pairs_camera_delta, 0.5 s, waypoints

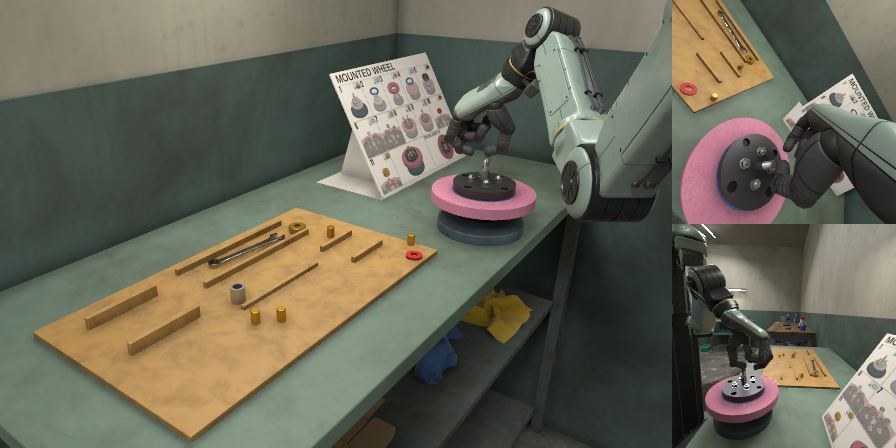R 281 -133 1148, 17 82 55, -89 -12 44, 6, tips 22 38 129, 24 75 130, 8 52 89, -13 48 80. Base. Camera 493, 0 -91 -41

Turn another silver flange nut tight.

position x=+7 y=+4 z=+12 rotation rx=-10.0 ry=-31.3 rz=-11.9 grip=-1 thumb thumb_x=+0 thumb_y=+0 thumb_z=+0 index index_x=+0 index_y=-1 index_z=+1 middle middle_x=+0 middle_y=+0 middle_z=-1 ring ring_x=+0 ring_y=+0 ring_z=+0 | base forward=+0 left=+0 turn_left=+0.0
